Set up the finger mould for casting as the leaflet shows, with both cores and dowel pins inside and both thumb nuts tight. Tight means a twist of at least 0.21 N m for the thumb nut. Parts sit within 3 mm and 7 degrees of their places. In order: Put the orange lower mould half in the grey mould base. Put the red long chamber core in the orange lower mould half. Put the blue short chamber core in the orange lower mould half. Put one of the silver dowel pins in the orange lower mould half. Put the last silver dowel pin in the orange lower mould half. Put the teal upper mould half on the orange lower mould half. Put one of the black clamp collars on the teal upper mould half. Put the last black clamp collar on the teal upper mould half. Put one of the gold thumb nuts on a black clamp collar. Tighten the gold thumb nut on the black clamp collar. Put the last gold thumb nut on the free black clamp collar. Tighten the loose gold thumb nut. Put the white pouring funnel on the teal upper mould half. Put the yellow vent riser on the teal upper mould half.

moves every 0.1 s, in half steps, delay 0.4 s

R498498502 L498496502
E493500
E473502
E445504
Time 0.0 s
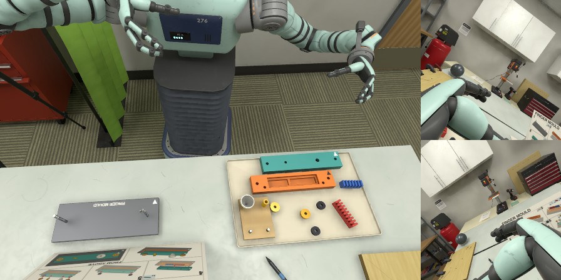C560 R479580361594524477474511404081t513490603i518589604m503590605e376593391 L589623367416511448448508585081t513510603i518411604m503411605e601666467

E414506
E387507
E364509
E348510
E341511
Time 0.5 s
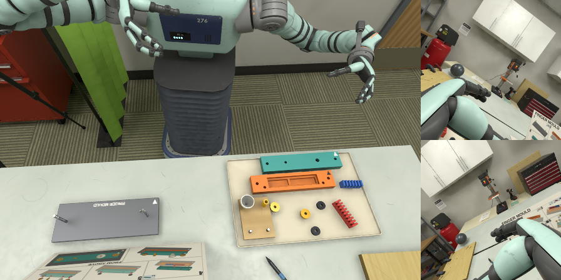C560 R479580361594525477474511404081t513490603i518589604m503590605e376593391 L589622367415511448448508585081t513510603i518411604m503411605e601666467

E342510
E352510
E370508
E395507
R499496504 E425505
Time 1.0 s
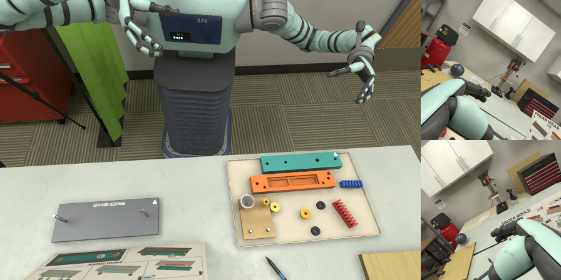C560 R479580361594525477474511404081t513490603i518589604m503590605e376593391 L589622367415511448448508585081t513510603i518411604m503411605e601666467

E457503
hold
hold
hold
hold
